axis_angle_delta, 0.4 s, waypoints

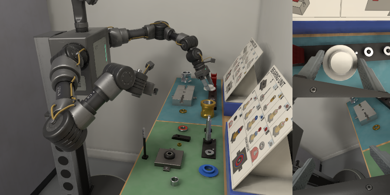R 371 -232 243, -3 91 -42, 95 -10 -28, 110. L 707 242 81, 47 -19 -86, -38 -92 0, 67. Base. Camera 528 -1234 608, -13 92 -37, 99 12 -4

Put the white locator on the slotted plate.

right position: -0.1 0.1 0.0; rotation: -0.88 -0.29 -0.37 0.1
left position: -10.8 0.9 1.9; rotation: -0.52 0.85 0.00 0.7; gripper: 5.7
base: 0.0 0.0 0.0
